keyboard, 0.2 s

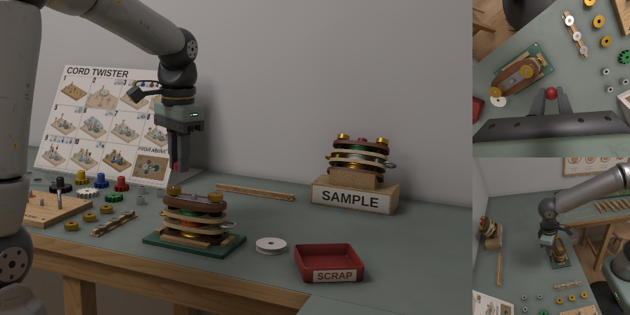R -110 305 1131, 0 100 0, -59 0 80, 21. Camera 435, 0 25 97, 100 -1 0

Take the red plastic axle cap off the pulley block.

> a14 f31 w33 e19 x21
